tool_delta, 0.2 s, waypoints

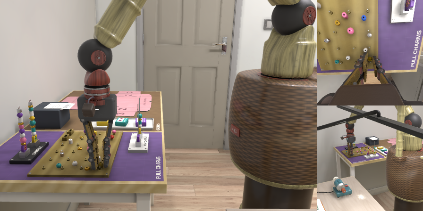R -153 346 679, 0 100 1, 100 0 0, 14. Base. Camera 368, 0 27 96, 100 -1 0

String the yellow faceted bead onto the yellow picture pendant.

R500500490500500499496 B500500500
